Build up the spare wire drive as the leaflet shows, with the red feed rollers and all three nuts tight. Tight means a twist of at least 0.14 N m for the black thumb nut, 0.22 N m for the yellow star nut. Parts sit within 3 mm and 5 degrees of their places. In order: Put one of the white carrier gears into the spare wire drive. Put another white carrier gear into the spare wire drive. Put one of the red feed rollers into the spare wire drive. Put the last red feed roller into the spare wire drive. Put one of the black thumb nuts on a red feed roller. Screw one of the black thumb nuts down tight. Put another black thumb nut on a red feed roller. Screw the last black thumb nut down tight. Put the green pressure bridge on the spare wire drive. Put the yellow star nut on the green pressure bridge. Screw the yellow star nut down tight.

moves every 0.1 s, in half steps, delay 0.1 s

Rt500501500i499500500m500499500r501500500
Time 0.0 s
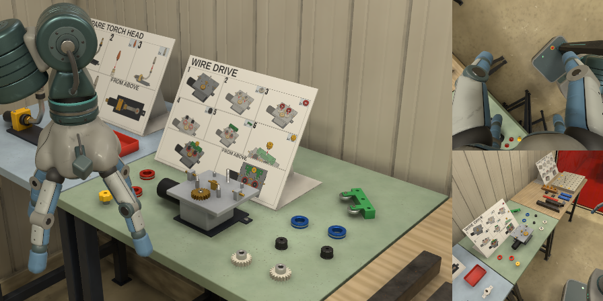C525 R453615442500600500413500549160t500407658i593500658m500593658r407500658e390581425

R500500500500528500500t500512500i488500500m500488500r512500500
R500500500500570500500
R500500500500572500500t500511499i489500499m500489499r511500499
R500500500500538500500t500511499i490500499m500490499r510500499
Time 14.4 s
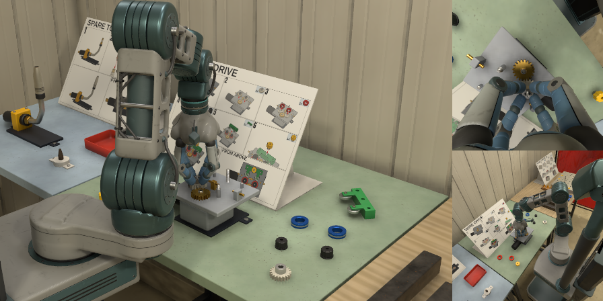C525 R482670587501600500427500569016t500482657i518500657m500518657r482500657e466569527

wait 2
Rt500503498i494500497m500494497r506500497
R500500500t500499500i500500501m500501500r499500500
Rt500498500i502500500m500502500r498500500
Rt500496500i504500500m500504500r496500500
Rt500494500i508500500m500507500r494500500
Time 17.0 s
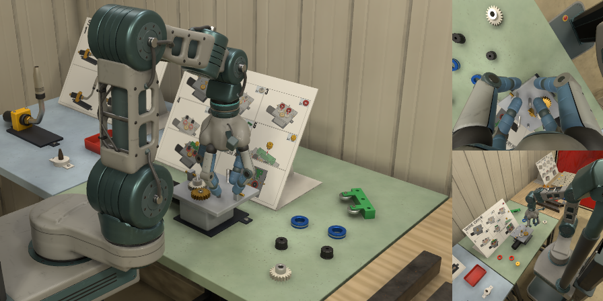C525 R500662560500600501420499560039t500471657i529500657m500529657r471500658e461567507

R561536421498512499500
R561536421498510499500
R561534421499510497500e520512488
R562532422
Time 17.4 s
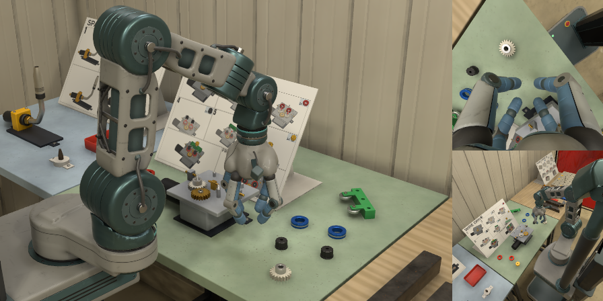C525 R513669543499600500425500566039t500471657i529500657m500529657r471500658e463568505

R557530424501502498500
R549526438500502500500
R539520453
R521510473
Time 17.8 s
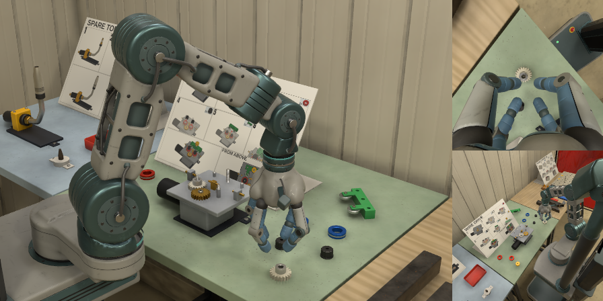C525 R524675528499600500426499567039t500471657i529500657m500529657r471500658e469571503

R507504492
hold
hold
hold
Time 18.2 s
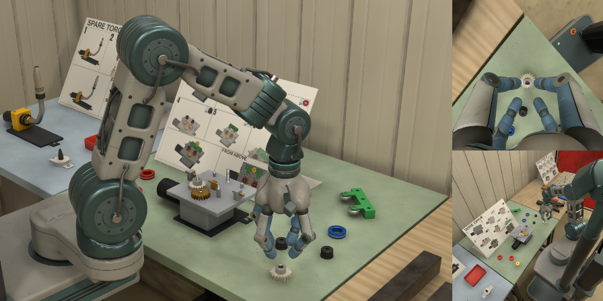C525 R526676526500600500426500568039t500471657i529500657m500529657r471500658e471571502

R502528501
R501554503500498500500
R499560502
R500548500
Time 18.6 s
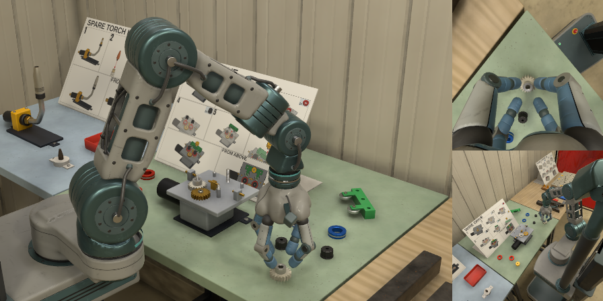C525 R526684526499600500426500567039t500471657i529500657m500529657r471500658e474573504

R500526500
hold
hold
R498500499
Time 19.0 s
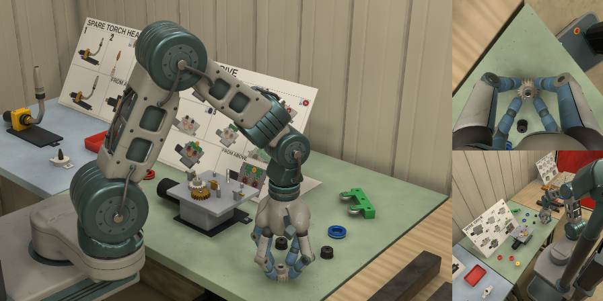C525 R526688526500600500426500567039t500471657i529500657m500529657r471500658e477574505

hold
R500500500t500504500i495500500m500495500r505500500
hold
Rr505500500
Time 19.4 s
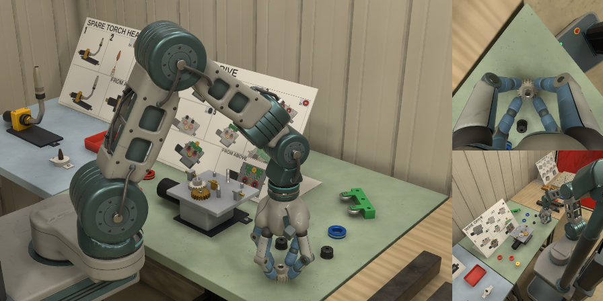C525 R526688526500600500426500567035t500473657i527500657m500527657r473500658e477574505

Rt500504500i495500500m500495500r505500500
Ri495500500m500495500r505500500
Rt500504500m500495500r505500500
Rt500504500i495500500m500495500r505500500
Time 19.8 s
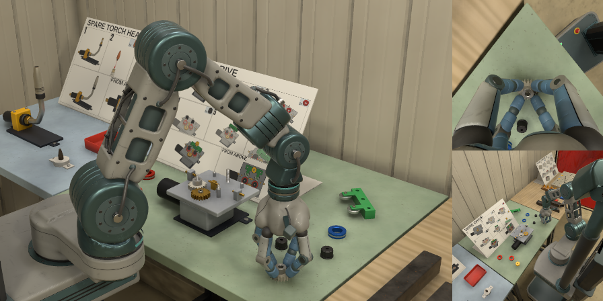C525 R526688526500600500426500567024t500478657i521500657m500521658r479500658e477574505

Rt500504501i500500499m500499500r501500500
Rt500501500i498500499m500497499r503500499
Rt500503498i493500497m500493497r508500496
Rt500506496i488500495m500488494r513500494
Rt500507496i486500494m500486493r514500493
hold
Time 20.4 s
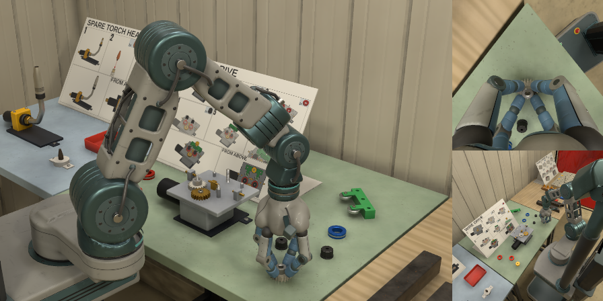C525 R526688526500600500426500567023t500479657i521500658m500521658r479500658e477574505

hold
R498484504
R494464511
R480452528
R467448548
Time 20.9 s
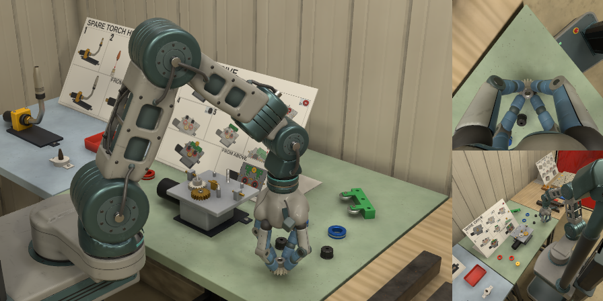C525 R525684528500600500426500567023t500479657i521500658m500521658r479500658e475573505

R459446564
R454444573
R453444575
R452446576
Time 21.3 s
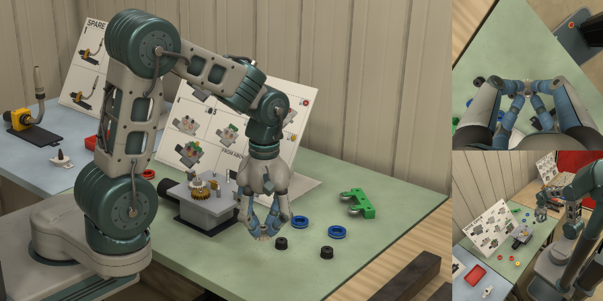C525 R516672542500600500426500567023t500479657i521500658m500521658r479500658e467569506

R451448578502502501500
R450454580
R449464582t500503499m500493497
R448474583499500502500
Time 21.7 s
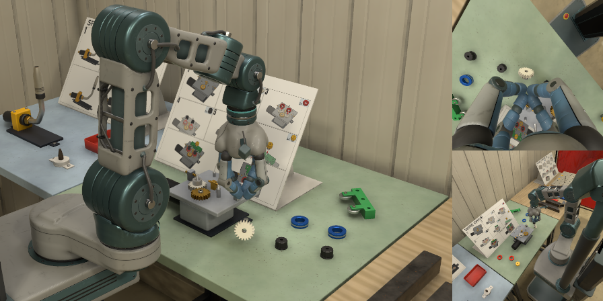C525 R506661558501600501426500568007t500485654i511500653m500511654r489500654e462568507

R450486580t500498503i503500504m500503504r497500504
R455498571m500502504
R468510551t500500503i501500503m500501503r499500503
R482518529t500503501i497500501m500497501r503500501
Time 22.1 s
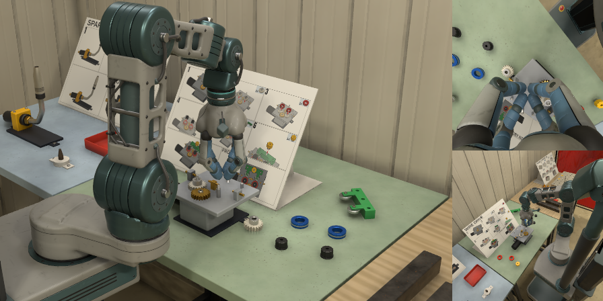C525 R496659574500600500427500568011t500483657i514500657m500513657r487500657e464568514

R493512512t500504500i496500500m500495500r505500500
Rt500505500i495500500m500495500r505500500
R500500500t500505500i495500500m500494500r506500500
Rt500506500i494500500m500494499r506500499
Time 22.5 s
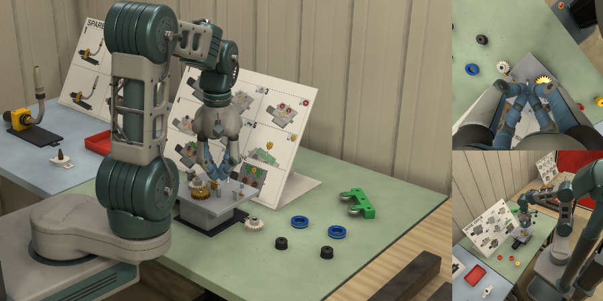C525 R494661577500600500427500568005t500488658i511500659m500512659r489500659e465568517

R500500500t500505499i494500499m500502500
Rm500502500
Rm500502500
Rm500502500
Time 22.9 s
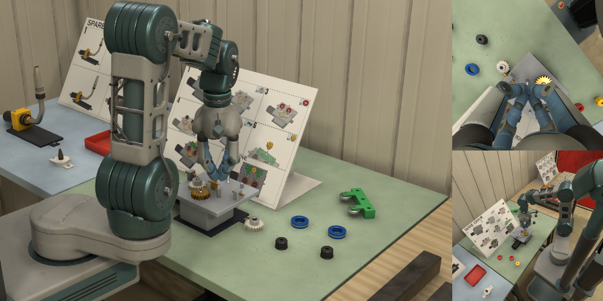C525 R494661577500600500427500568007t500488659i510500660m500515660r490500659e465568517

Rm500502500
Rm500502500
Rm500502500
Rm500502500
Rm500502500
Rm500502500
Rm500502500
Rm500502500
Rm500502500
Rm500502500
Rm500502500
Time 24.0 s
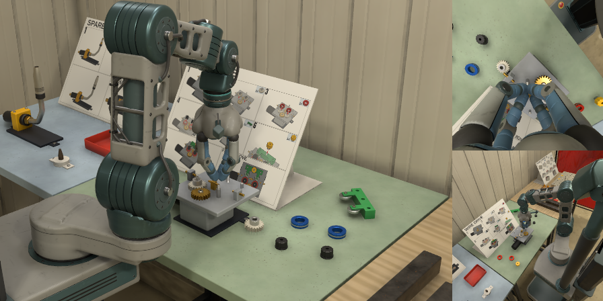C525 R494661577500600500426500568013t500488659i510500660m500520660r490500659e465568517

Rm500502500
Rm500502500
Rm500502500
R498500499m500502500
Rm500502500
Rm500502500
R504500497500502500500m500502500
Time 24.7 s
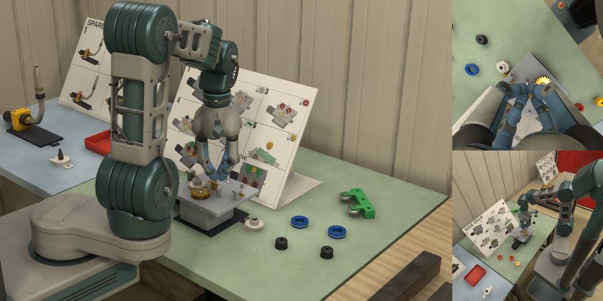C525 R494661577500600500426500568016t500488659i510500660m500524660r490500659e465568517

R520498488502516505500m500502500
R535494478501532510500m500502500
R543496471503538515500m500502500
R544498469502540517500m500502500
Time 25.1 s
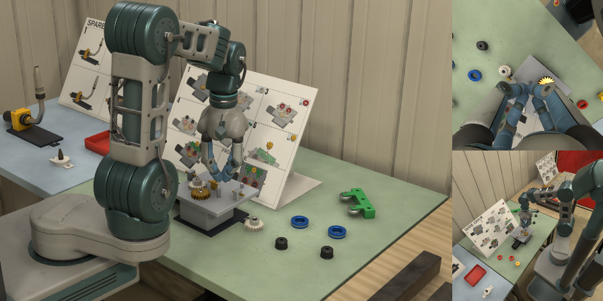C525 R498661574497600501435497576019t500488659i510500660m500526660r490500659e466568516

R542506468502542517500m500502500
R541514470501542514500m500502500
R540520472500542513500m500502500
R538522473496544512500m500502500
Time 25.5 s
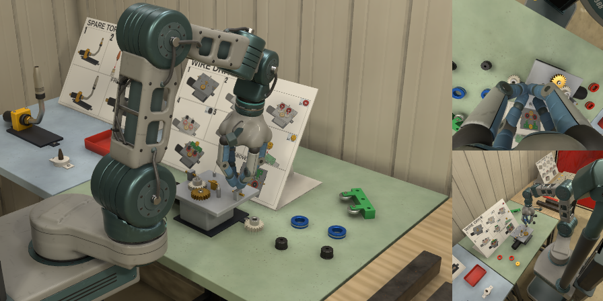C525 R507662567485599506465489593021t500488659i510500660m500528660r490500659e473570516

R535526473495546513500m500502500
R532530474493546512500m500502500
R526536478493544512500m500502500
R517540482493540512500m500502500
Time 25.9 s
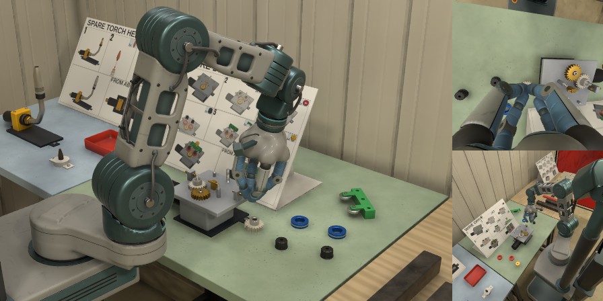C525 R514668562478597508499491600023t500488659i510500660m500531660r490500659e480572517

R504544488495534513500m500502500
R492546498498528512500m500502500
R482544504499518511500m500502500
R479536505500512509500m500502499
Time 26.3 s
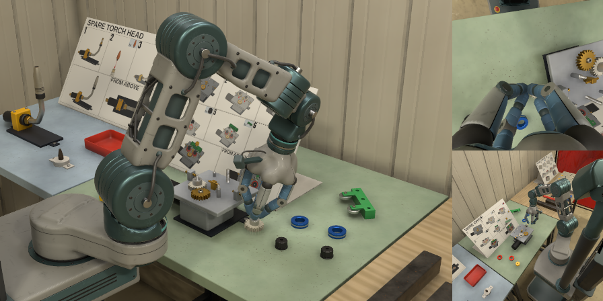C525 R515677560471595511521495598025t500488659i510500660m500533660r490500659e486574519

R486520504m500502499
Rm500502499
R499500502500500500500m500503500
Rm500504500
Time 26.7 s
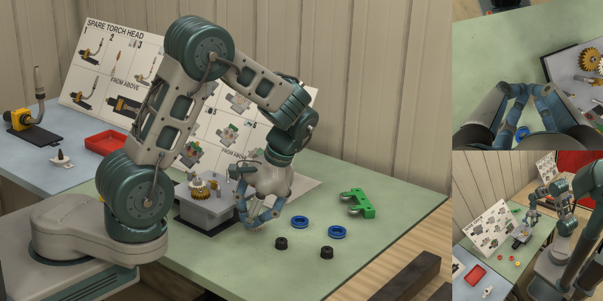C525 R512681561468594512526496596027t500488659i510500660m500535660r490500659e488576520

R500500500m500504500
Rm500502499
Rm500504500
Rm500505501
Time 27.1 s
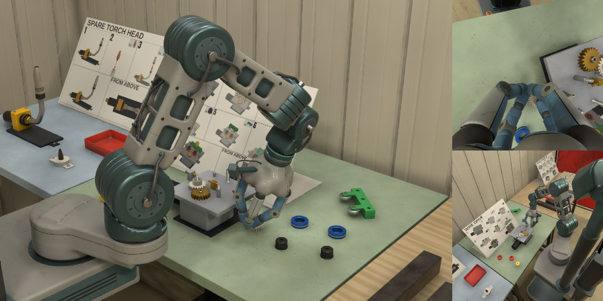C525 R512681561468594512526496596031t500488659i510500660m500539659r490500659e488576520

Rm500506501
Rm500505501
Rm500504500
Rm500504500
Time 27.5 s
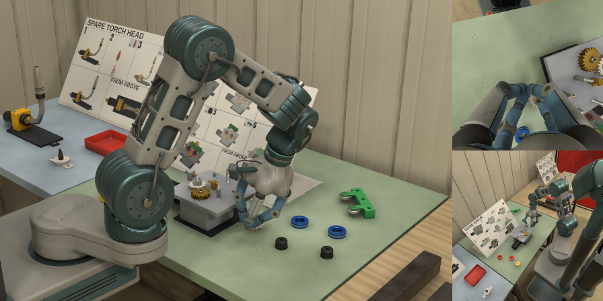C525 R512681561468594512526496596038t500488659i510500660m500545660r490500659e488576520

hold
Rm500504500
Rm500504500
hold
Rm500504500
hold
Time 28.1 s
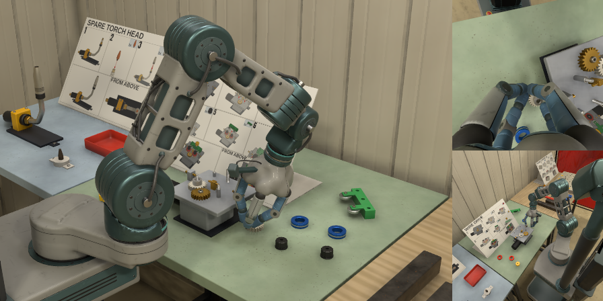C525 R512681561468594512526496596044t500488659i510500660m500551660r490500659e488576520

Rm500502499
Rm500503499
Rm500504499
Rm500505500
Rm500505500
Rm500505500
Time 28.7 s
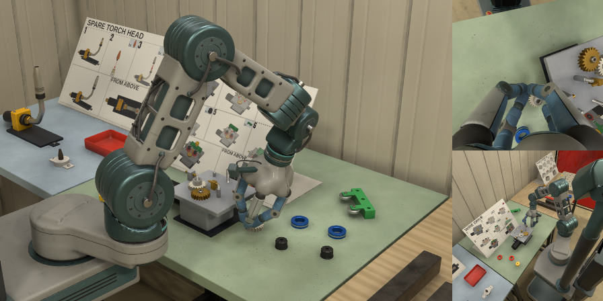C525 R512681561468594512526496596049t500488659i510500660m500557659r490500659e488576520

hold
Rm500504499
hold
Rm500503499
Rm500504499
Rm500504499
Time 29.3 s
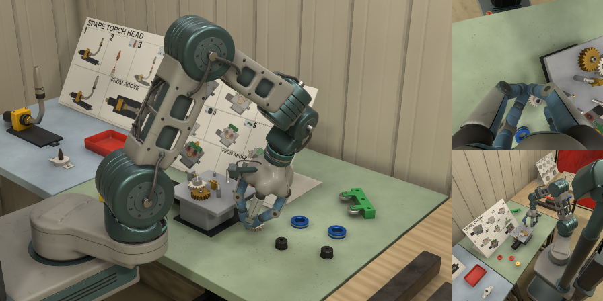C525 R512681561468594512526496596055t500488659i510500660m500563658r490500659e488576520

Rm500504499
Rm500503500
R497504501m500502500
R496512503
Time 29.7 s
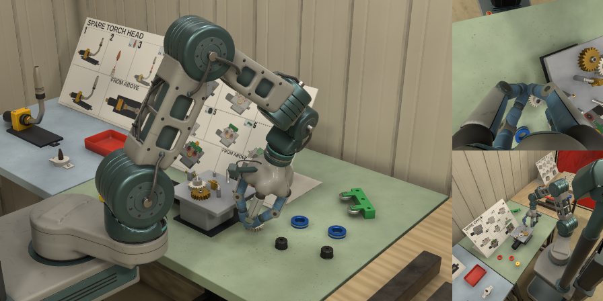C525 R512682561468594512526496596060t500488659i510500660m500567658r490500659e488576520

R495518504502500501500
R495520504
R495520502
R495518502
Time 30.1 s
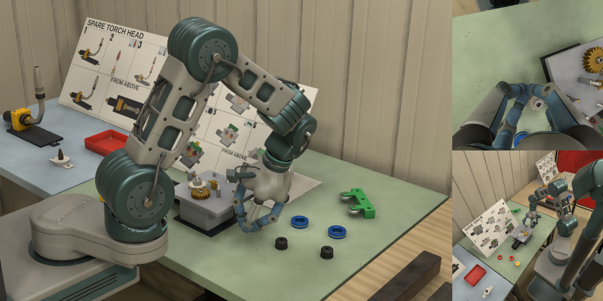C525 R511685561468594513526496596060t500488659i510500660m500568658r490500659e489577521

R496514498
R499506488
R501502482
R502502480
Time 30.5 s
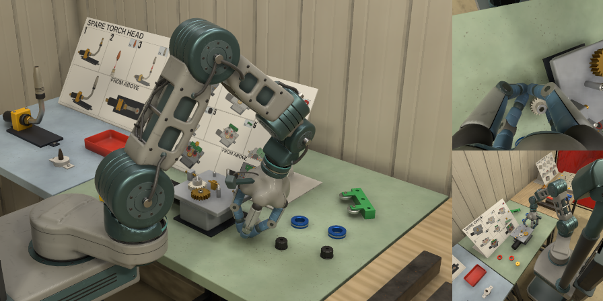C525 R510688560468594513526496596060t500488659i510500660m500568658r490500659e490577522

R502504480
R502504479
R501502478
R500500479
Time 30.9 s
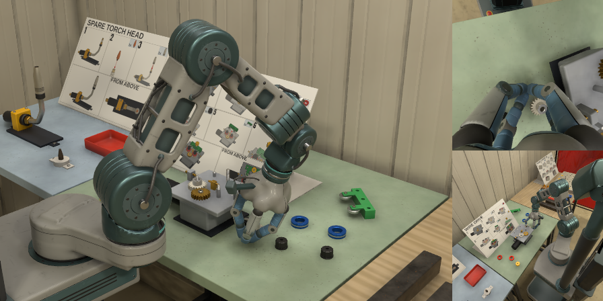C525 R510688555468594513526495596061t500488659i510500660m500568658r490500659e490577518

R502500480
R502500480
R502500480
R500500479
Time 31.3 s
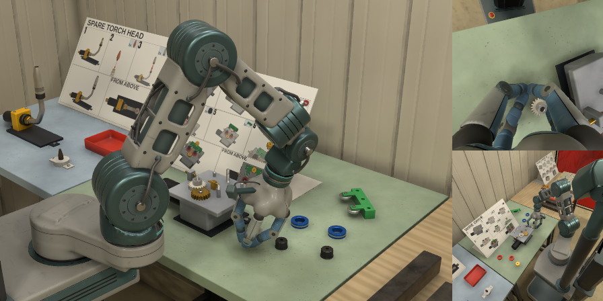C525 R511688551468594513526496596061t500488659i510500660m500568658r490500659e489577517

R500500479
R502500480e493502483
R501500485
hold
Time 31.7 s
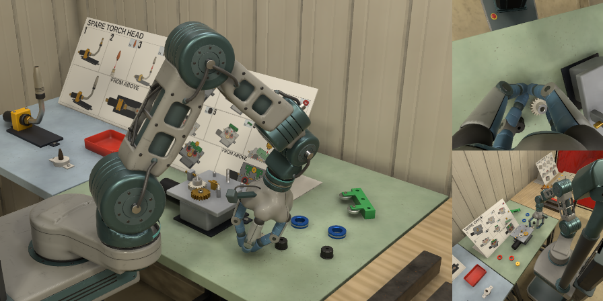C525 R511688547468594513526495596061t500488659i510500660m500568658r490500659e488577514

hold
hold
R500496504t500486499i521500499m500461500r480500499
R500490509t500484499
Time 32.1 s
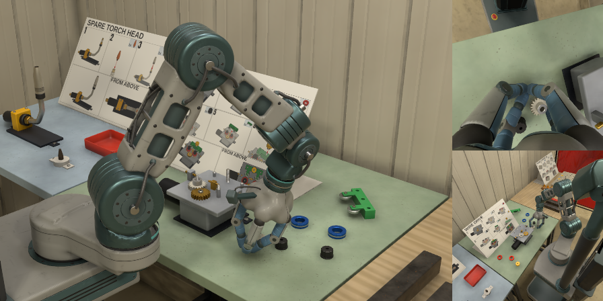C525 R511688547468594513526496596060t500488659i510500660m500567658r490500659e488577513

R500482509t500484499i517500498r483500498
R501478507499498497500t500492499
R503480511499494490500m500493498r497500499
R502488517497490485500m500498500r499500500
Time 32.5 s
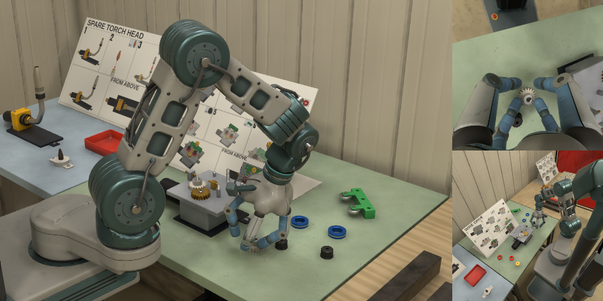C525 R511685548469594512525496597040t500471658i529500658m500530658r471500657e486576513

R503490520497488480500m500499500
R506492519497486480500
R506492519494486481500
R506492519494486481500
